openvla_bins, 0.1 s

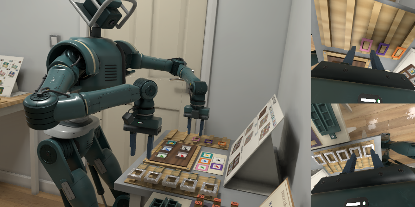R -47 158 970, -7 97 21, -96 -13 27, 43. L 182 134 1406, -6 97 22, 95 12 -28, 43. Base. Camera 1282, 6 -97 -22

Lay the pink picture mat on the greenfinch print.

128 128 128 128 128 128 100 129 128 129 128 128 128 100 128 128 128
